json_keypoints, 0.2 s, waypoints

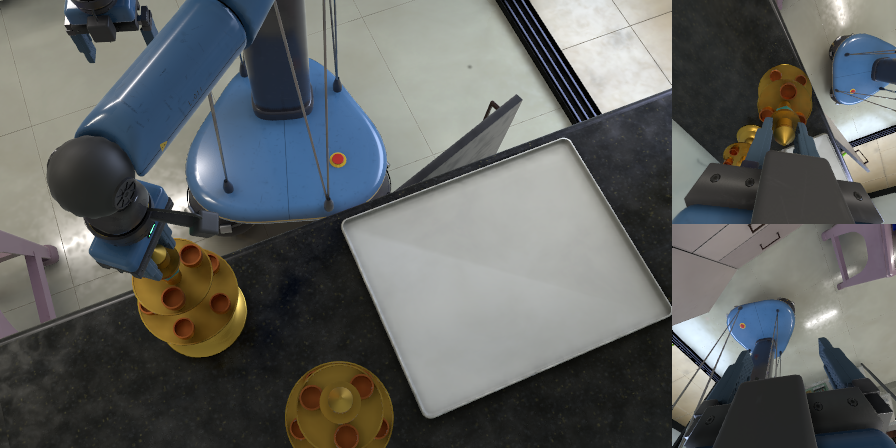R 240 -220 195, 0 0 -100, 0 -100 0, 94. L 639 -127 308, 0 0 -100, -93 36 0, 33. Base. Camera 910 74 1062, -37 3 -93, 8 100 0
{"right": {"points": [239.9, -220.0, 315.0, 239.9, -163.0, 195.0, 239.9, -277.0, 195.0]}, "left": {"points": [638.5, -127.5, 428.0, 614.2, -117.7, 308.0, 663.1, -136.8, 308.1]}, "base": [0.0, 0.0, 0.000]}

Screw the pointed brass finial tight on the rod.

{"right": {"points": [240.2, -219.9, 315.2, 240.2, -162.9, 195.2, 240.2, -276.9, 195.2]}, "left": {"points": [639.0, -127.8, 428.6, 612.9, -130.2, 308.6, 665.2, -124.8, 308.6]}, "base": [0.0, 0.1, 0.000]}
